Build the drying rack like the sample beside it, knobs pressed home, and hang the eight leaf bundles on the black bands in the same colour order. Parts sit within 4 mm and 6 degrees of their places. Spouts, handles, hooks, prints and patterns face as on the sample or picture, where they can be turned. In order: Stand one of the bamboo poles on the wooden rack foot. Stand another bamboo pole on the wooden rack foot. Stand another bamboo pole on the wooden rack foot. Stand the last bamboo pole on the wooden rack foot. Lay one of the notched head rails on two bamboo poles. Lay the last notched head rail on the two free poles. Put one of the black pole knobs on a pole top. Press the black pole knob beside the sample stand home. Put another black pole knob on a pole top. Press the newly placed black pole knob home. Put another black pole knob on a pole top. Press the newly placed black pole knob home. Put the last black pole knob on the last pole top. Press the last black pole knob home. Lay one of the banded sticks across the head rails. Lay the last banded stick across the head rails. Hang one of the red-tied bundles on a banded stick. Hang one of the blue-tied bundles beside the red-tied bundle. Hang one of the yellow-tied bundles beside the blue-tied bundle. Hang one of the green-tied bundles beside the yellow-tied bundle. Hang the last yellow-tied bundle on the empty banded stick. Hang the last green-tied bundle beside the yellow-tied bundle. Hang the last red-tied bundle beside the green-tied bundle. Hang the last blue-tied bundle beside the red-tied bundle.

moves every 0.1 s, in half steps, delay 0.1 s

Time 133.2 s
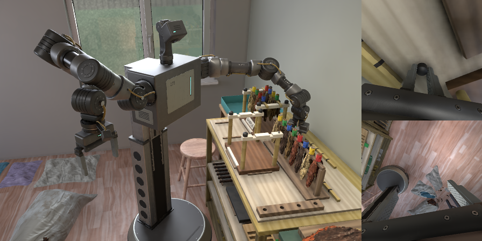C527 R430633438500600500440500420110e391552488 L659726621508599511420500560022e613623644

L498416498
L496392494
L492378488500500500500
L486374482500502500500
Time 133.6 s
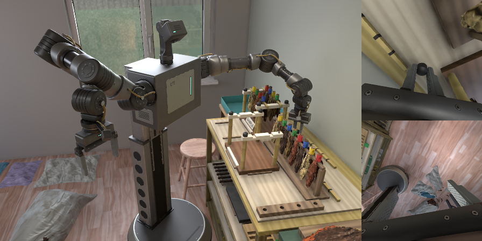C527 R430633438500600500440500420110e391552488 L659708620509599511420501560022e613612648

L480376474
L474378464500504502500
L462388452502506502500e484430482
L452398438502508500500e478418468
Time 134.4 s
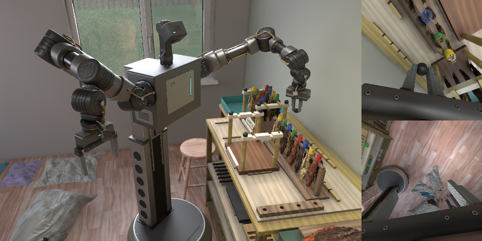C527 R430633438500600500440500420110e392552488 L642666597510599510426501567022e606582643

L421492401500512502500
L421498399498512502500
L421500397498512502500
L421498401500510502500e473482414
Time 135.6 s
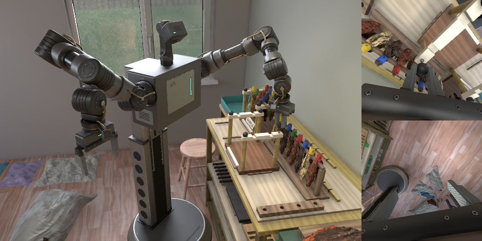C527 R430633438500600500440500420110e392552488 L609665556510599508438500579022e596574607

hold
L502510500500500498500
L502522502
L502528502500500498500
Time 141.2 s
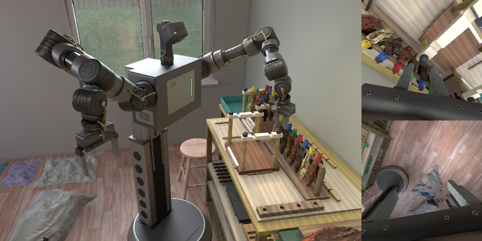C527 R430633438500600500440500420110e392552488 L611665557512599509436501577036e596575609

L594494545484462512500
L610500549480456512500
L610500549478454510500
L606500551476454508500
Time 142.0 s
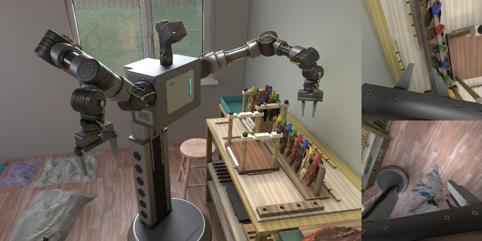C527 R430633438500600500440500420110e392552488 L651663576501598483404505526036e607586632

L598562541480460498500
L584582535482464496500
L568596529486470496500
L550608522488480496500
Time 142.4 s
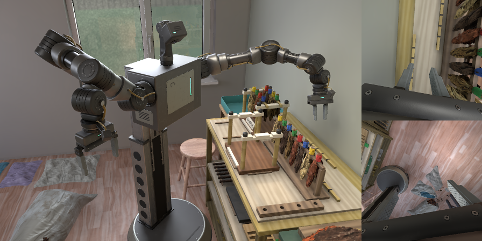C527 R430633438500600500440500420110e392552488 L672676585508595469400507497036e611600638

L538616514492486496500
L524616508494490498500
L512610502496494498500
L504588498
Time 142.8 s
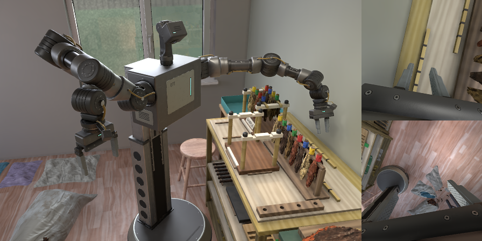C527 R430633438500600500440500420110e392552488 L680698589513593465402508484036e613617636

L500560496
L498530496
hold
hold
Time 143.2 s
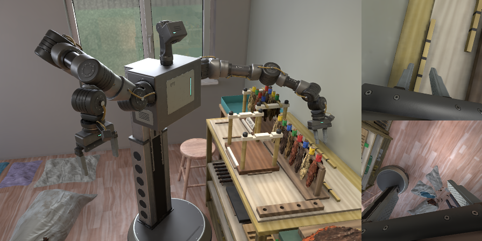C527 R430633438500600500440500420110e392552488 L681712589514592464402508483036e612627634

L500500500
hold
hold
L500518500500498500500
L500534500
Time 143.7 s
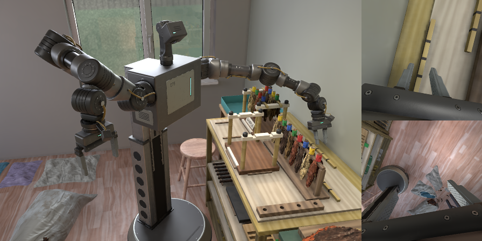C527 R430633438500600500440500420110e392552488 L681712589514592464402509483036e612627634

L500550500500498498500
L500554498
L500548500
L500534500
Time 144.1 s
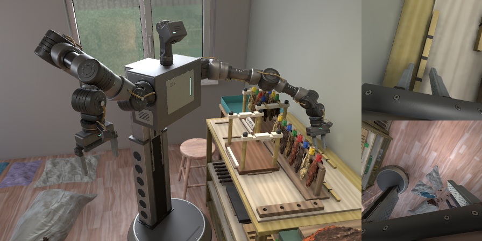C527 R430633438500600500440500420110e392552488 L681723589515592464402509482036e611634631

L500518500
hold
hold
L500500500500500500464
hold
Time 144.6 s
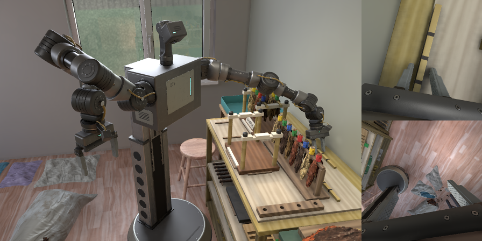C527 R430633438500600500440500420110e392552488 L681726589516592464402509482036e610638628

hold
hold
hold
hold
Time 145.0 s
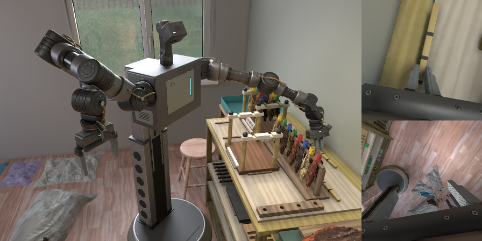C527 R430633438500600500440500420110e392552488 L681726589515592464402509482013e610638628

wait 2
L500480502
L500454502
L498418500
L492392500
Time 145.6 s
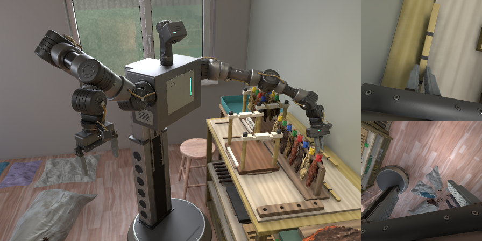C527 R430633438500600500440500420110e392552488 L681722589516592464402510482013e611634631

L486376500
L478374498
L470376498
L460378496500500504500
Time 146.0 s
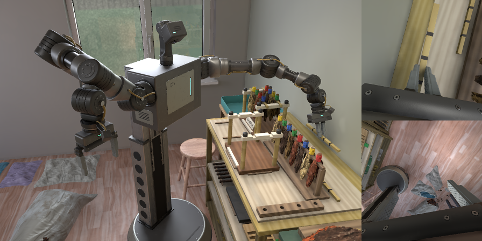C527 R430633438500600500440500420110e392552488 L679698589516592464402510482013e613616642

L444386496
L430396497500502504500
L412408495500502504500
L398424493500502506500
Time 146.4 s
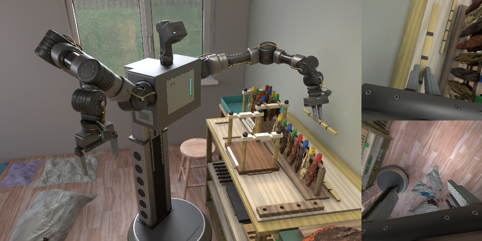C527 R430633438500600500440500420110e392552488 L668674588515592464402509482013e611601653

L386446493500502506500
L378466491500502506500
L372484491498502506500
L370494489498502506500
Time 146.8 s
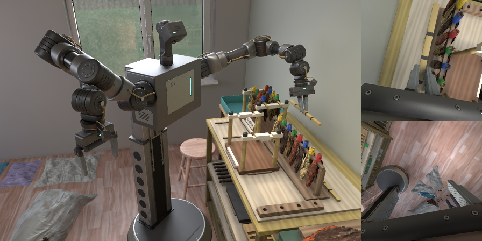C527 R430633438500600500440500420110e392552488 L645662587512593464402506483013e607595665

L368500491500502508500
L368502491500504508500
L370504491
L374510491498502506500
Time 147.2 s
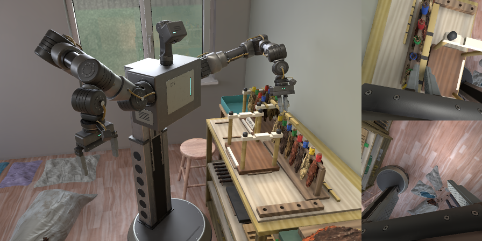C527 R430633438500600500440500420110e392552488 L618661585509593463401503485013e605595671

L394522493
L422534495500502506500
L456540496e508508482
L482538498
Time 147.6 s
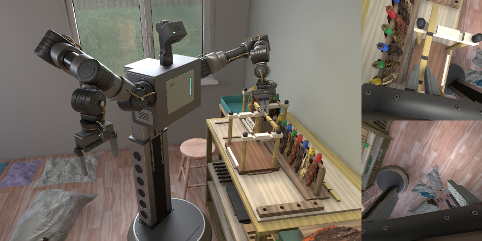C527 R430633438500600500440500420110e392552488 L596665583506592462401501486013e606595668

L496526500
hold
hold
hold
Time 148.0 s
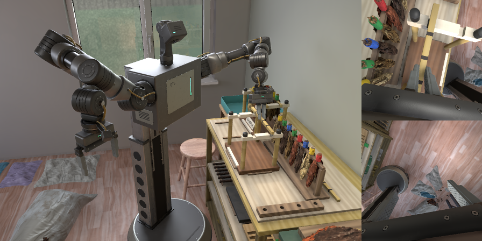C527 R430633438500600500440500420110e392552488 L594670583505593462401499486013e607597667

hold
L500508500500498500500
L500518500
L498520500
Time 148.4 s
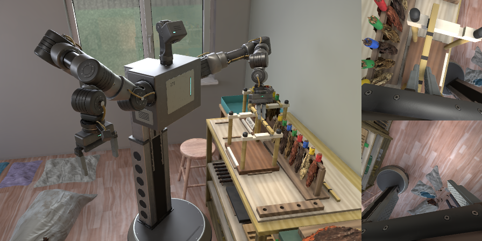C527 R430633438500600500440500420110e392552488 L594670583505593462401499485013e607597667

L500516500
L500510500
hold
hold
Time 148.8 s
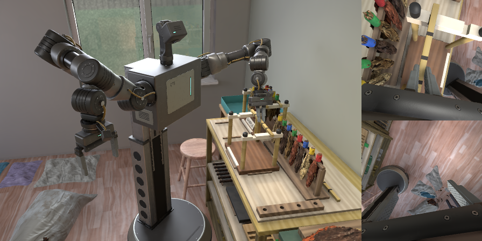C527 R430633438500600500440500420110e392552488 L594674583505593463401499485013e608600666

hold
L500502502
L500504500500498500523
hold
L498500500
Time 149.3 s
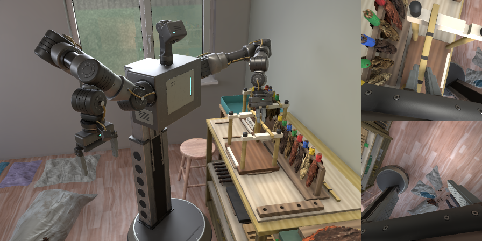C527 R430633438500600500440500420110e392552488 L594675583505593463401499484022e608600666

hold
hold
hold
L500482500
L504464498500500500489
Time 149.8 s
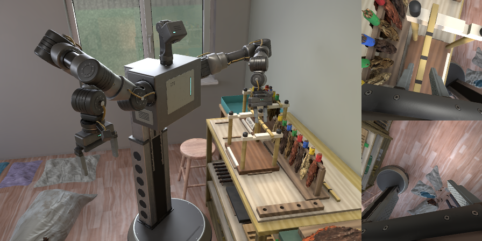C527 R430633438500600500440500420110e392552488 L594675583506593463401500484036e608600666

L518460492
L538464480500502502500
L568472463e502486480
L596480449500504504500e506488464
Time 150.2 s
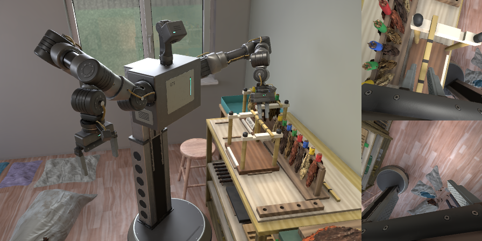C527 R430633438500600500440500420110e392552488 L598667581505593462401499485025e607597666

L610488441500504504500
L612496441500502504500
L612502441498502504500
L610512441498502504500
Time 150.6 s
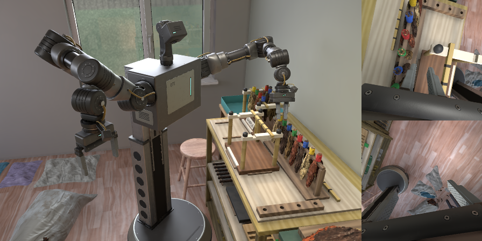C527 R430633438500600500440500420110e392552488 L619664570501593463401496487025e609595656

L606530443498502504500
L600554447500502504500
L588580453500502502500
L570598461500502500500
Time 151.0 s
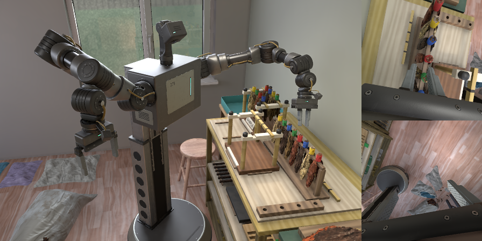C527 R430633438500600500440500420110e392552488 L641670558496592462401491489025e611599637

L552614474500502500500
L538620482
L524622490
L514620494
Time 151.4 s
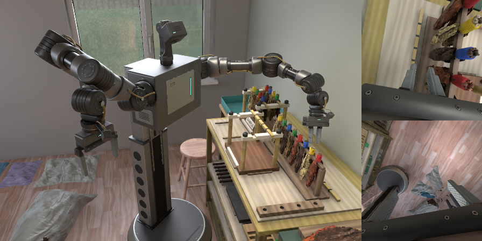C527 R430633438500600500440500420110e392552488 L653691552494592462401490491025e611612620

L506596496
L500566498
L498532500
hold
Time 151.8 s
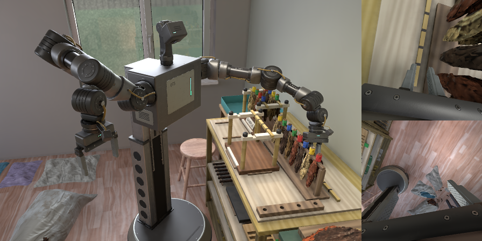C527 R430633438500600500440500420110e392552488 L655711551495592462401490491025e609626613

hold
hold
L500500500500500502500
hold
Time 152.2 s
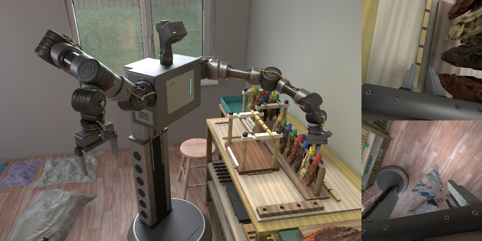C527 R430633438500600500440500420110e392552488 L655712551495592462401491491025e609627613

L500500500
hold
L500508500
L502524500500500498500
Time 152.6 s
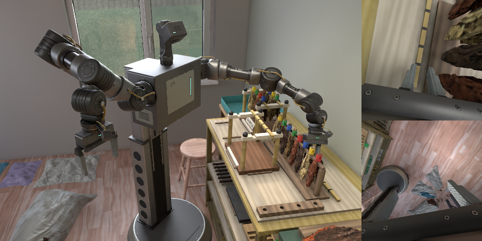C527 R430633438500600500440500420110e392552488 L655712551494592462401490491025e608627612

L502542502
L504554502
L502552500
L500540500
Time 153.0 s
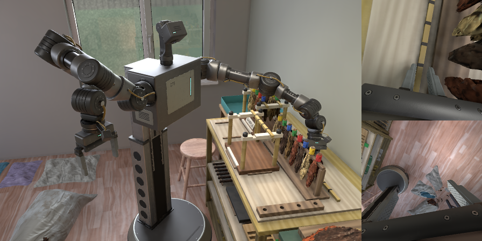C527 R430633438500600500440500420110e392552488 L655722551495592462401490491025e607633610

L500524500
L500510500
hold
hold
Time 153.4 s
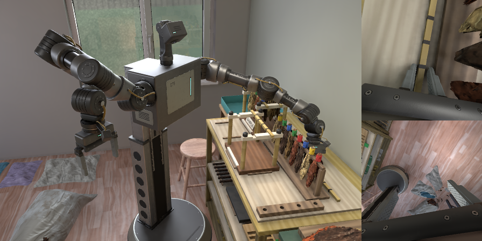C527 R430633438500600500440500420110e392552488 L655726551495592462401491491025e605638607

L500500500500500498475
hold
hold
hold
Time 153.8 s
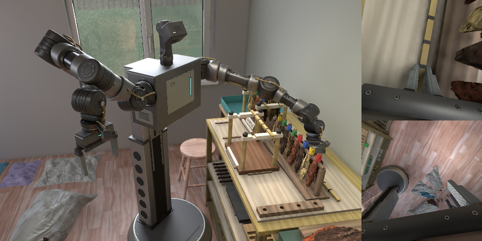C527 R430633438500600500440500420110e392552488 L655726551496592462401491491013e605637608

hold
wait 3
L500476500
L500448500
L502410502
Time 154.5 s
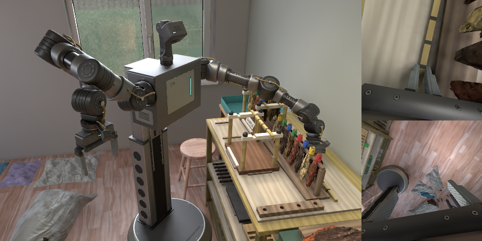C527 R430633438500600500440500420110e392552488 L655725551496592462401491491013e606636608

L500386502
L500368502
L498366500500498502500
L496364500500494502500
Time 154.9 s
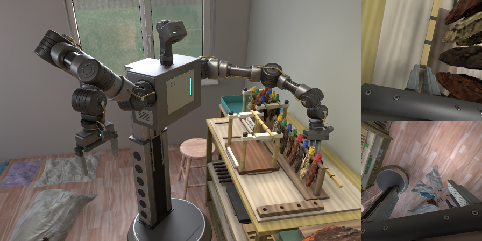C527 R430633438500600500440500420110e392552488 L655703551496592462401492491013e610620616

L490370500500486502500
L472384502500464500500
L454404504500442500500
L440426506500424498500e502462562
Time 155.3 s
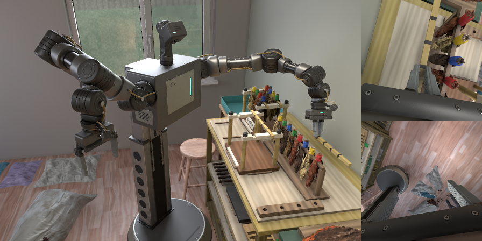C527 R430633438500600500440500420110e392552488 L653676551501592462403491477013e611603624

L434448509502414498500e496464534
L428464507502408500500e492464498
L428476507502408500500e482444466
L424486507504408500500e468422438
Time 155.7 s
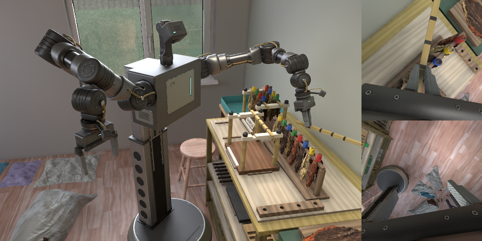C527 R430633438500600500440500420110e392552488 L640664553524592470433493426013e610596632

L422490511504408500500e453410416
L422494513504408502500e441412406
L422498515504408502500e429418399
L420502515504406502500e421430399
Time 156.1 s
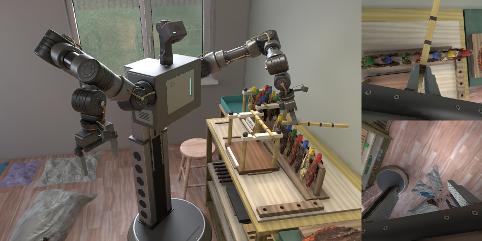C527 R430633438500600500440500420110e392552488 L624661554537593492492495400013e602579617

L418502515504406502500e423448407
L416502513504404504500e431466417
L416502513504406504500e445482430
L414504511502408504500e456490444
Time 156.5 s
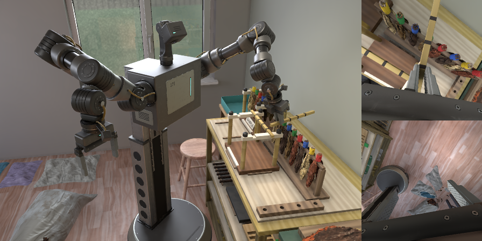C527 R430633438500600500440500420110e392552488 L607661557532593518556497417013e587567599

L412508511502406504500e468500458
L410512509502406504500e480504472
L412514505502408504500e502516486
L424518503502424504500e520528498
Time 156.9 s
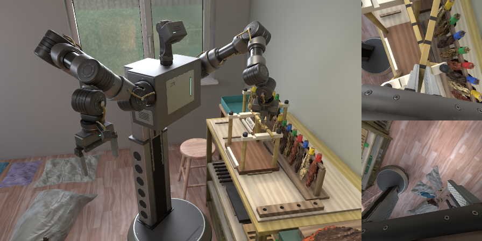C527 R430633438500600500440500420110e392552488 L589662560513593535595498470013e580566590

L442524502500442506500e530534506
L466532502500466504500
L486534500500484502500
L494524500
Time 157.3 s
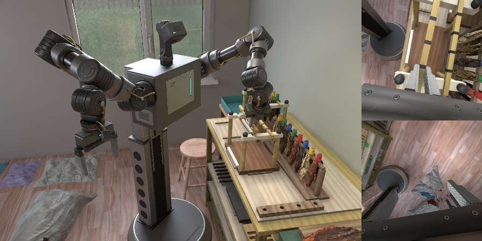C527 R430633438500600500440500420110e392552488 L577667560495593537599500512013e584572590

hold
hold
hold
L502500500
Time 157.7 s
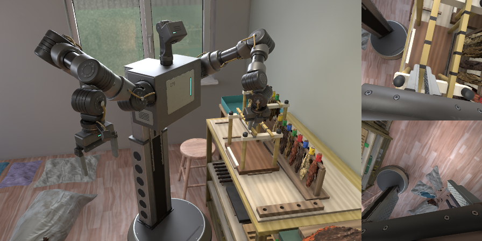C527 R430633438500600500440500420110e392552488 L576670560494593537599500514013e585574590

L502504498
L500514496
L498518494500498500500
L498518496
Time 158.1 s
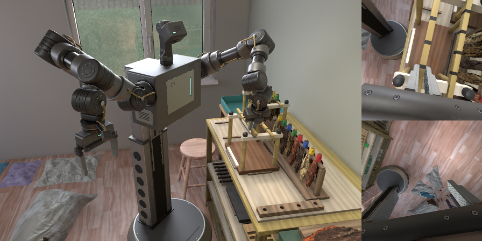C527 R430633438500600500440500420110e392552488 L577671560494593537599500514013e586575589

L500514500
hold
hold
hold
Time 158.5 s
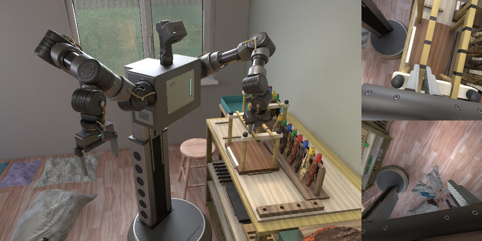C527 R430633438500600500440500420110e392552488 L577674559494593537599500515013e586578588

hold
L498502500
L498504500500500500523
hold
hold
